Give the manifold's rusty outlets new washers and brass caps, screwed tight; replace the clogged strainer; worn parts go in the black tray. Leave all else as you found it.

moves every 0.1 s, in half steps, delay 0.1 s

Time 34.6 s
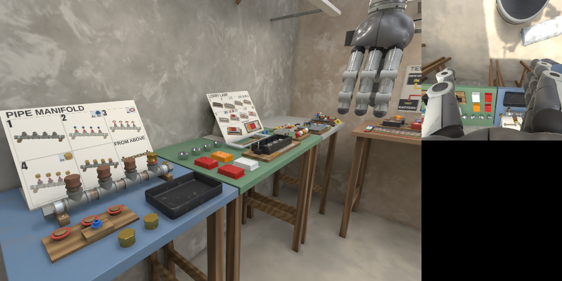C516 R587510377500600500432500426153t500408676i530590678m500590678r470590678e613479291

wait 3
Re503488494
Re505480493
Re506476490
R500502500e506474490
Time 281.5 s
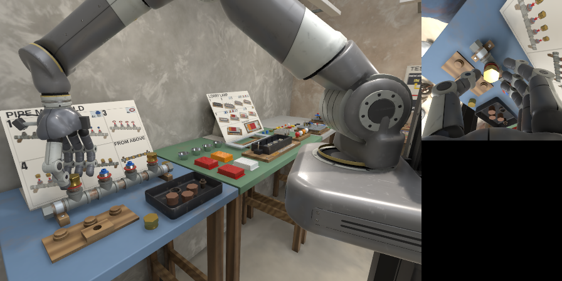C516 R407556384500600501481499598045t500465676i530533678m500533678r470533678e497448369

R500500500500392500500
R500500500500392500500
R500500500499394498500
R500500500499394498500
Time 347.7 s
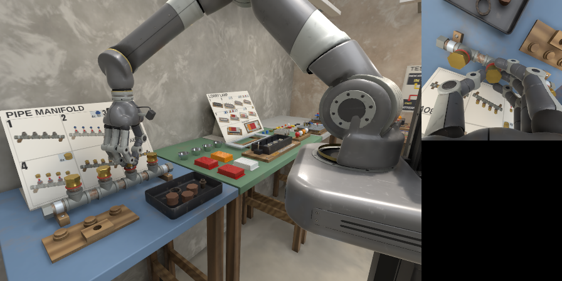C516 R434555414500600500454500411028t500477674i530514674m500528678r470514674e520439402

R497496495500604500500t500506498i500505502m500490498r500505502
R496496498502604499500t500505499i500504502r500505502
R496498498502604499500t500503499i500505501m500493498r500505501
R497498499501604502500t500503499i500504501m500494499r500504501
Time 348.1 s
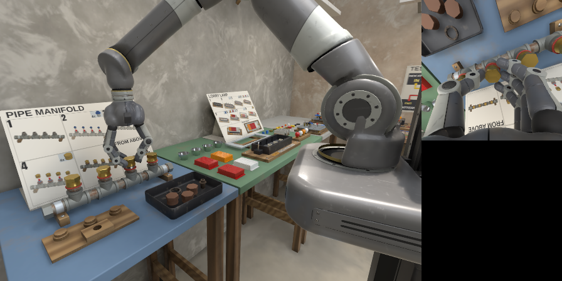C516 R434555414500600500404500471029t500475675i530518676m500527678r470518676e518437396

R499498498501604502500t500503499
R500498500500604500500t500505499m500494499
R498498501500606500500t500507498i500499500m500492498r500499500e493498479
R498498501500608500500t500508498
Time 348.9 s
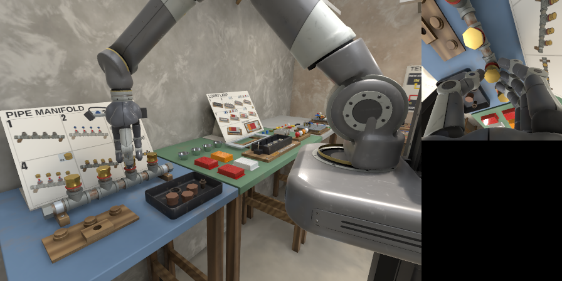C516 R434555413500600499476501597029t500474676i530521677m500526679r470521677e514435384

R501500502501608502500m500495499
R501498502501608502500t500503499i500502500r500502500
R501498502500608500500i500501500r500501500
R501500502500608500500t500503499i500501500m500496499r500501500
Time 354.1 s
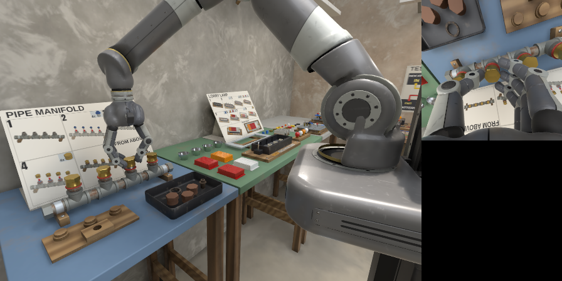C516 R434555414500600500404500473030t500473676i530522677m500526678r470520677e518437395

R500500500500606500500t500508498i500499500m500493499r500499500
R500500500502608499500t500510497i500497499m500492498r500497500e493496479
R500500500502608499500
R498500501500608500500t500508498m500493498
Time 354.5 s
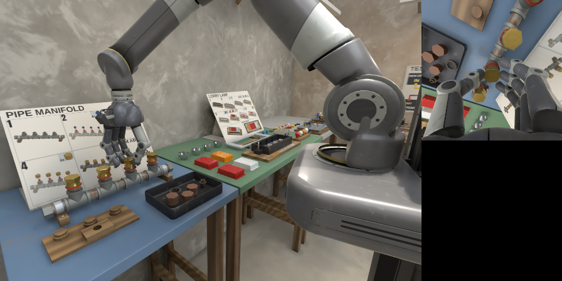C516 R434555413500600500409500542029t500474676i530522677m500526679r470520677e516436391

R498500501501608502500t500506498i500501500r500501500
R498500501501608502500t500504499i500502501m500494499
R499500503500608500500t500503499m500495499r500503500
R499500503500608500500i500502501
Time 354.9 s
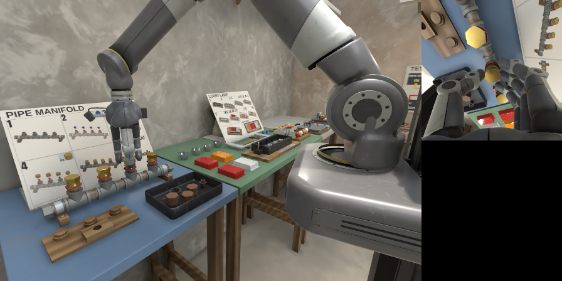C516 R434555413500600500480500598030t500474676i530522677m500526679r470519677e513435384

R501500502500608500500t500503499
R500500500500608500500t500505499
R500502500500608500500t500507498i500499499m500494498r500499500
R500500500500608500500t500508498r500498500
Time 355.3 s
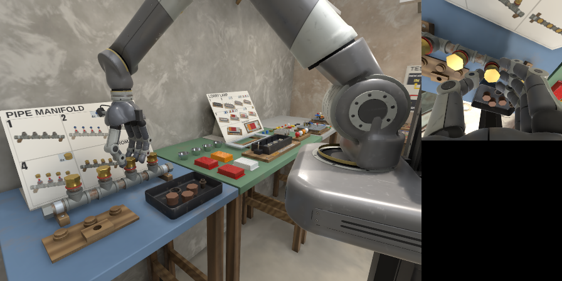C516 R434555413500600500550500586030t500473676i530523678m500526679r470521677e511435379

R501500502500610500500t500507498
R501500502502608499500t500506498r500499500
R501500502502574499500t500502499m500497499
R501500502500532500500t500499500i500501500m500501500r500501500
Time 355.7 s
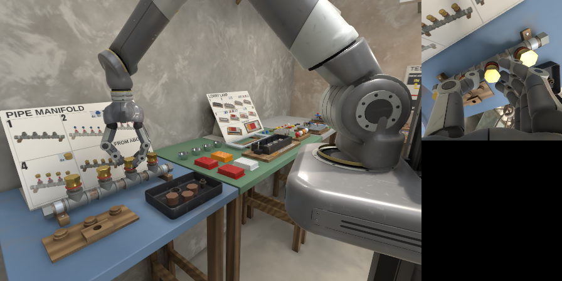C516 R434555413500600500599500514030t500474676i530522677m500526679r470519677e508437371

R503500501500504500500t500498500i500502500m500502500r500503500
R502500499500490500500t500497500i500504500m500503500r500505500
R500500500500458500500t500496500i500505500m500504500r500506500
R500500500500420500500t500492500i500508501m500506500r500510501e511496531
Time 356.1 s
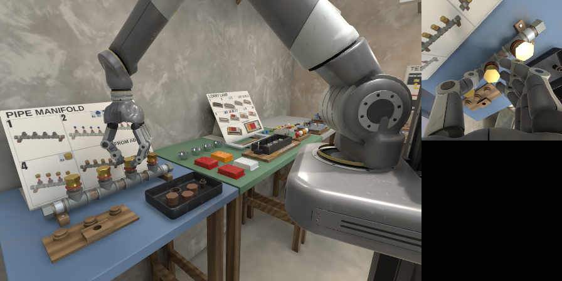C516 R434555413500600500599500510034t500471676i530524677m500528679r470522677e508436371

R500500500500398500500t500494500i500507501r500509501
R500500500500392500500t500496500m500503500
R500500500500392500500
R500498500500394500500i500502500m500500499r500502500
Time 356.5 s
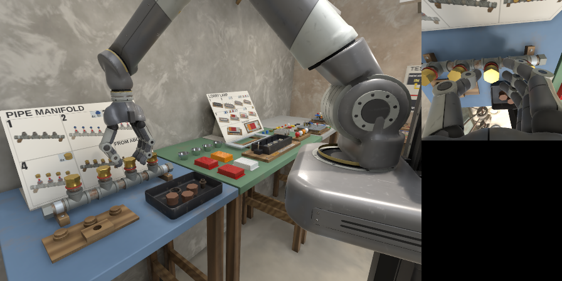C516 R434555413500600500561500579046t500465676i530531678m500534679r470532678e511435379

R500498500500392500500
R500500500500392500500
R500500500499394498500
R500500500499394498500
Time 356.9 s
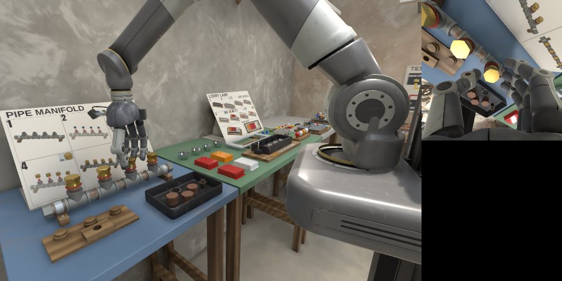C516 R434555414500600501483499599046t500465676i530533678m500533678r470533678e514435384

R500500500500392500500
R502500499498392501500
R502500499500394500500
R501500502500394500500
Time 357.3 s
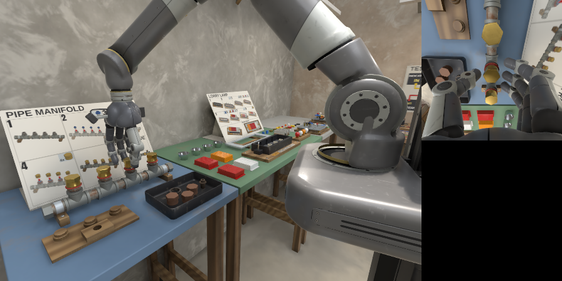C516 R434555413500600500422500563046t500465676i530533678m500533678r470533678e515436389

R500500500499392498500
R500500500499392498500e511508535
R498500501500394500500
R501500502500396500500
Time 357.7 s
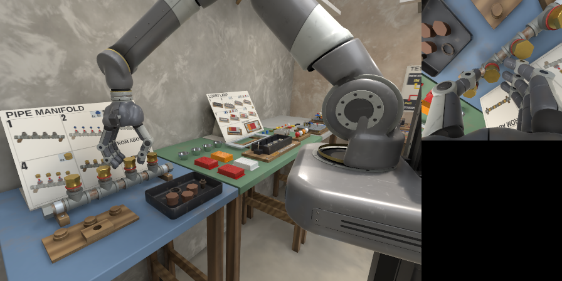C516 R434555413500600500403500475046t500465676i530533678m500533678r470533678e518437397

R500500500500396500500
R500500500500398500500
R500500500500398500500
R500500500500398500500
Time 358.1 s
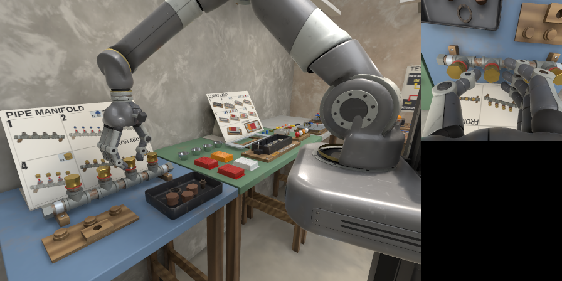C516 R434555414500600500450500413046t500465676i530533678m500533678r470533678e520439402

R500500500500398500500
R500500500500398500500t500506500i500494500m500494500r500495500
R500500500500398500500i500490500m500490500
R500500500500408500500i500496500m500495500r500495500
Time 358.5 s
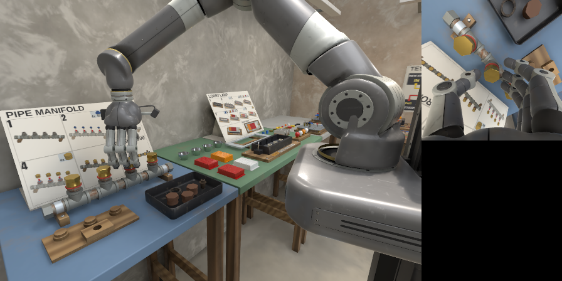C516 R434555413500600500526500403041t500467676i530531678m500531678r470531678e522441408

R500500500500446500500t500506500i500496500m500496500r500495500
Ri500497500m500501500r500495500
Rt500504499i500498500m500498500r500499500
Rt500514495i500494498m500492498r500495498
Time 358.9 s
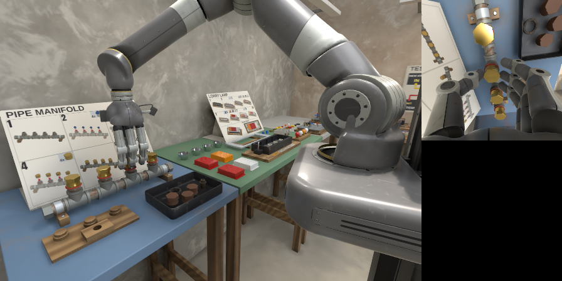C516 R434555414500600500557500418032t500472676i530525678m500527678r470526678e522442409

R500500500500510500500t500523490i500490496m500487496r500490496
R500500500500548500500t500522491i500490497r500491497
R501500497500586500500t500518493m500486496
R502498496500602500500t500515495i500498500r500498500e495490480
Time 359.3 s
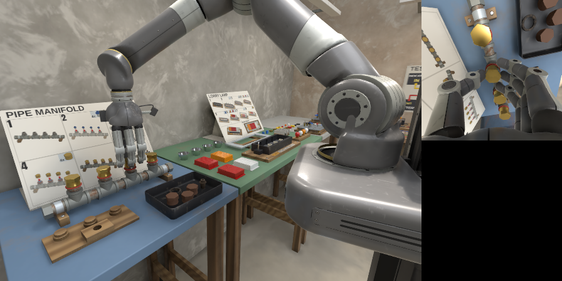C516 R434555414500600500535500406028t500477674i530516675m500528678r470517675e521441407

R502498495500606500500t500511496i500501501m500488497r500501501
R502498495500606500500t500510497i500503501m500489498r500502501
R500498496500604500500t500508497i500504501m500490498r500503501
R498498497500604500500t500506498i500504501m500492498r500504501
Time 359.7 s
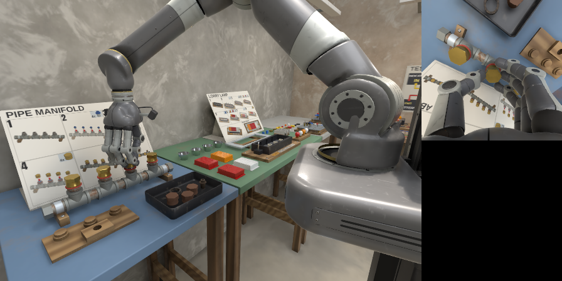C516 R434555414500600500467500406028t500476675i530515675m500528678r470517675e520439404

R498500497500606500500t500505499i500504502
R498500497500606500500m500492498r500503501
R496498498500604500500t500507498i500501501m500492498r500501501
R497500499500604500500
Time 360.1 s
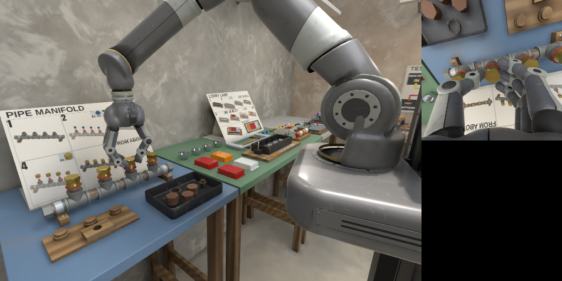C516 R434555414500600500409500458029t500474676i530520677m500527678r470521676e518437397

R497500499500606500500
R497500499502608499500t500506498m500493499r500501500
R498500501502610499500i500501500m500494499
R498500501501610502500t500505499
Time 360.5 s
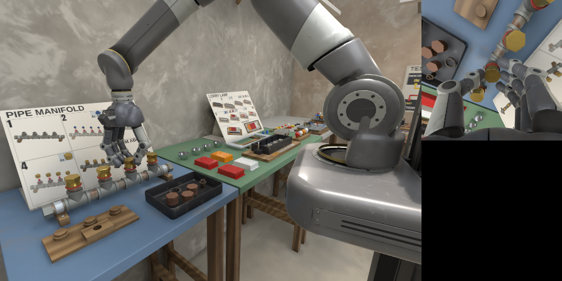C516 R434555413501600500411501545029t500474676i530520677m500526678r470521677e515436390

R498500501501610502500r500501500e494496478
R498500501500608500500t500505498
R499500503500608500500
R499500503500608500500
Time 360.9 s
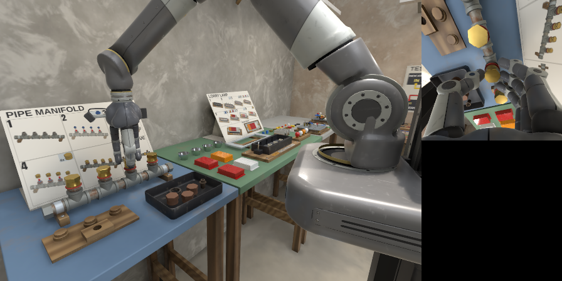C516 R434555413500600500474500597030t500474676i530521677m500526678r470522677e513435384

R501500502500608500500t500507498
R501500502500608500500t500509497i500498499m500493498r500498499
R501500502502608499500t500511497m500492498
R501500502502608499500r500498500
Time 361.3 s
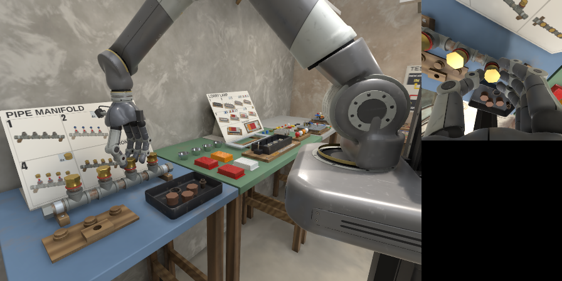C516 R434555413500600499545501589030t500473676i530521677m500526678r470522677e511436379

R501500502500608500500i500498500r500498500
R503500501500608500500i500499500
R503500501500588500500t500505499m500495499r500499500
R503500501500546500500t500501500i500501500m500499500r500501500
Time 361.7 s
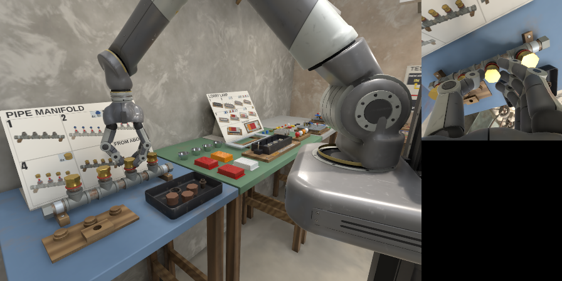C516 R433555413500600500598500519029t500474676i530519676m500526678r470520677e508437371

Rt500499500i500502500m500501500r500503500
R503500501502494499500t500497500i500504500m500503500r500504500
R500502500502470499500t500497499i500505500m500504499r500505500e506498515
R500502500500430500500t500493499i500510500m500507499r500508500
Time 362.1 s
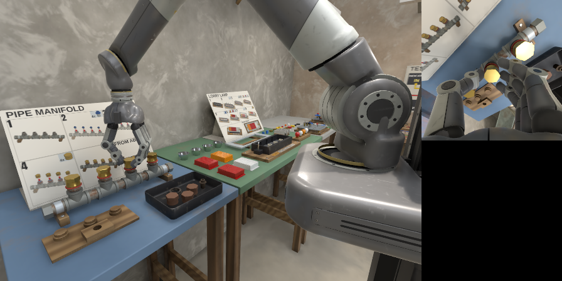C516 R434555414500600500599500512034t500471676i530521677m500528679r470523677e508437372

R501500502500402500500i500510501m500505500r500508501
R500498500500392500500t500495500m500503500r500507501
R499498498500392500500i500505501
R500500500498394501500
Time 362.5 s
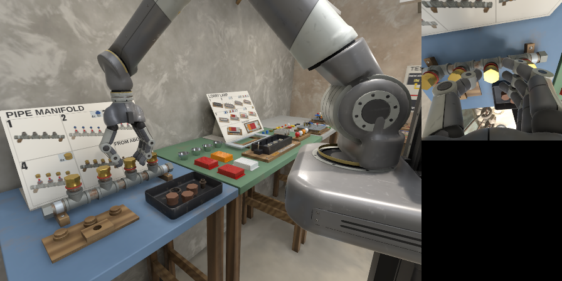C516 R434556414500600501573500568044t500466675i530530677m500533678r470530677e510436377

R500500500498394501500
R500498500500392500500
R500500500500392500500
R500500500500394500500
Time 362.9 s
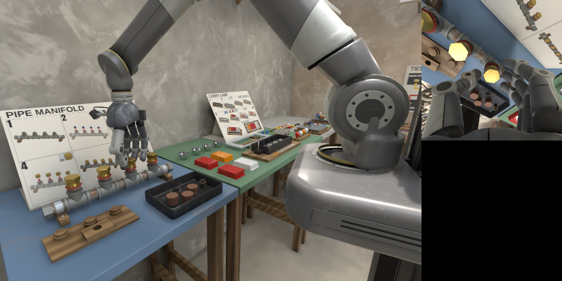C516 R434555414500600500500500600045t500465676i530533678m500533678r470532677e513435383

R501500502500394500500
R502500499500392500500
R502500499500392500500
R500500500500394500500
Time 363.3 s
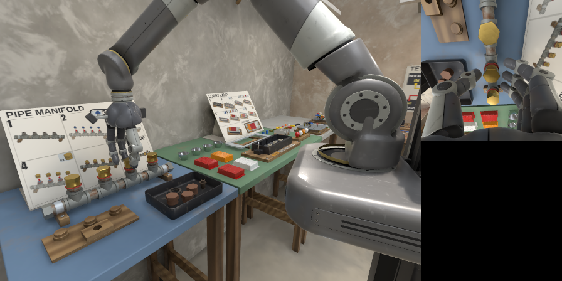C516 R434556413499600500420500560045t500465676i530533678m500533678r470532677e516436390

R500500500499394498500
R500500500499394498500
R500500500500392500500e512508533
R500500500500392500500
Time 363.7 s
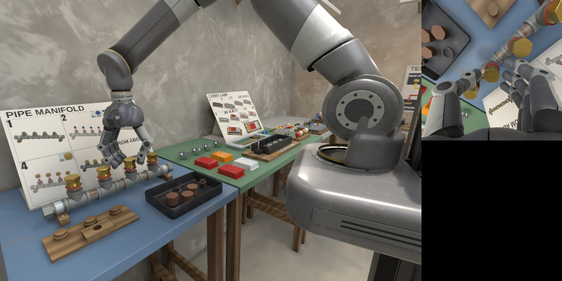C516 R434556414500600500400500492045t500465676i530533678m500533678r470532677e517437395

R500500500500394500500
R500500500500394500500
R500500500500396500500
R500500500500398500500
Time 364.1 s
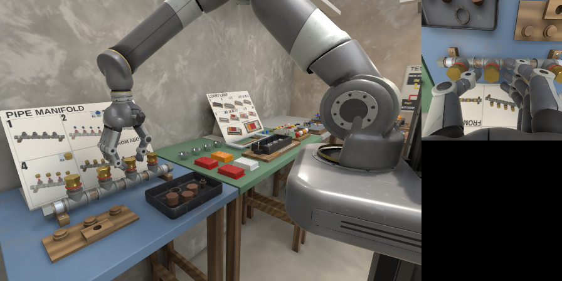C516 R434556413500600500438500421045t500465676i530533678m500533678r470532677e519439401

R500500500500398500500
R500500500500398500500t500504500i500496500m500495500r500496500
R500500500500398500500i500491500
R500500500500402500500t500504500i500496500m500495500
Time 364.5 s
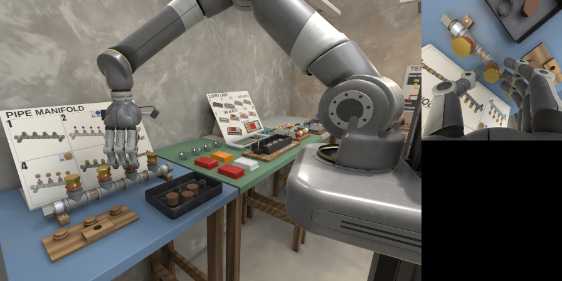C516 R434556413500600500522500402042t500467676i530531678m500531678r470531678e522441408

R500500500500438500500t500504500i500496500m500495500r500496500
R500500500500478500500t500504500i500497500m500495500
Rt500504500r500496500
Rt500501500i500501500m500499500r500501500
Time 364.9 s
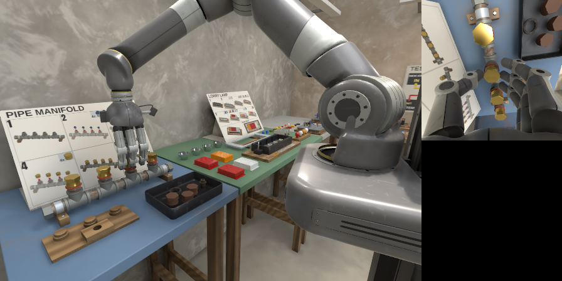C516 R434556414500600500557500418032t500471676i530525678m500526678r470526677e522442409

R500500500500506500500t500511497i500496499m500494498r500496499
R500500500500540500500t500521492i500490497m500488496r500491497
R500500500500580500500t500526489i500487496m500485495r500487496e495494487
R502500499500600500500t500522490i500491497r500491497
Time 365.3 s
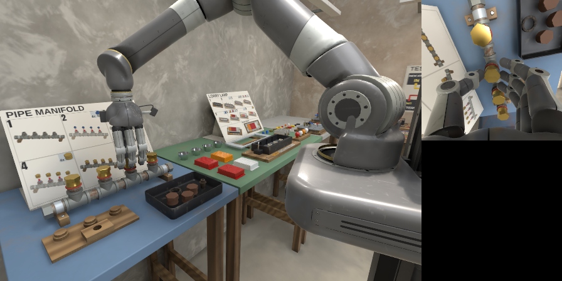C516 R434556414500600500546500411029t500474675i530522677m500526678r470523677e522442408

R502498496500606500500t500520492i500494499m500482495r500494499
R502498495500606500500t500514496i500500501m500485497r500500501
R499498494500604500500t500511497i500502502m500487497r500502502
R499498494500604500500t500507498i500505502m500489498r500505502
